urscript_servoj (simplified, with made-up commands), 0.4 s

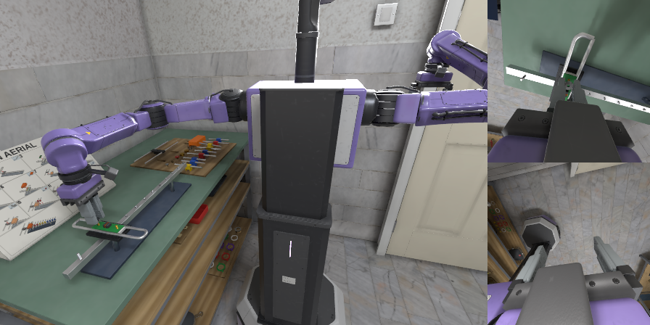R joints 77 105 130 122 -15 -143 79, 322 -442 1067, 0 0 -100, 0 -100 0, 94. L joints 104 105 -107 79 131 -114 -48, -369 523 909, 0 -1 -100, 99 16 0, 16. Torso joints 703. Base. Camera -732 -41 1315, 85 28 -45, 28 -96 -5
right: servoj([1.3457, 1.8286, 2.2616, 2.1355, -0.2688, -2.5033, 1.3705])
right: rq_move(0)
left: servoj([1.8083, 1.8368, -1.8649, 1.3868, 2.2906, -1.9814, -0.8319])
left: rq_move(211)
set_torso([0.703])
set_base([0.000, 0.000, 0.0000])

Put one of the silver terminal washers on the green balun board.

left: servoj([1.8279, 1.8390, -1.8608, 1.3815, 2.2743, -1.9476, -0.8554])
left: rq_move(255)
set_base([0.000, 0.000, 0.0002])
